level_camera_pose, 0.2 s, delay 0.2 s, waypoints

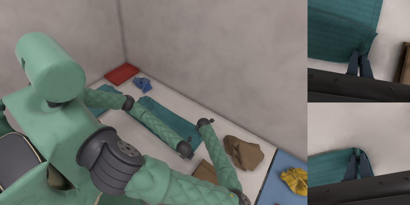R 378 1106 707, 23 94 26, 75 0 -66, 8. L 227 1106 533, 24 94 26, 75 -1 -66, 6. Base. Camera 1124, 0 73 68, 100 0 0
R594777427523594526575500434008 L557777383524594526575499434006 B500500500

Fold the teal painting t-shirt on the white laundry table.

R594772427522594526575500434008 L557772383523594526575500434008 B500499500
